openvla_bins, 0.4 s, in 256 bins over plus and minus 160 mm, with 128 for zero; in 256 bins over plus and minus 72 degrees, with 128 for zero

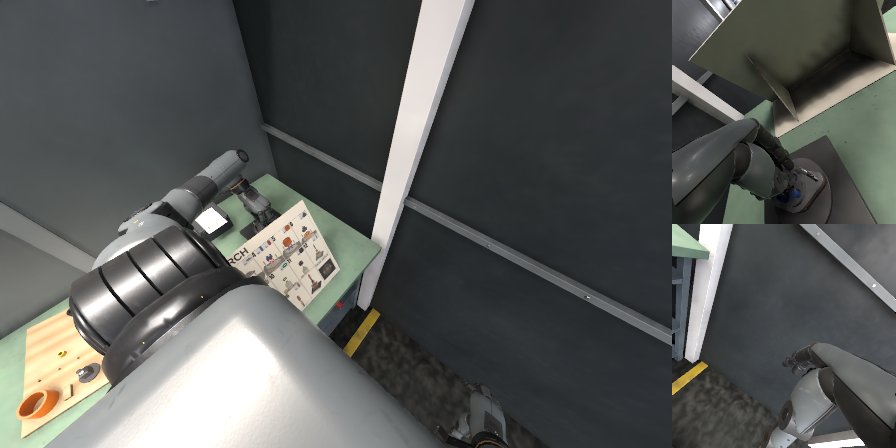R 308 453 546, 0 61 79, 64 -61 47, 96, tips 17 -13 122, 29 106 123, 6 107 125, -18 107 121. L -282 -13 849, -1 59 81, -89 -38 27, 0, tips 17 -39 123, 24 -55 125, 6 -55 125, -13 -41 61. Base. Head 40 52. Camera 1544, 0 -62 -78

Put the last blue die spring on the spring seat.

128 128 128 128 128 128 255 128 128 128 128 128 128 128 128 128 128 128 128 129 129 130 128 127 129 0 128 128 128 128 128 128 128 128 128 128 128 128 128 128 128 128 128
